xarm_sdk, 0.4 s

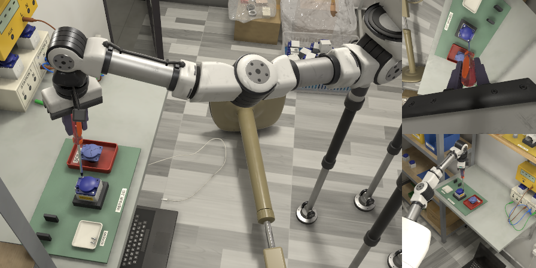R 959 -33 261, 13 -2 -99, 95 27 12, 22. Base. Camera 883 662 1066, -18 -59 -79, -96 29 0
arm.set_servo_cartesian([959.2, -33.5, 261.5, 173.1, 3.4, 105.7])
arm.set_gripper_position(172)
base.move(0.0, 0.0, 0.0)

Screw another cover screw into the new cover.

arm.set_servo_cartesian([959.6, -31.1, 262.0, 178.6, 7.8, 157.6])
arm.set_gripper_position(3)
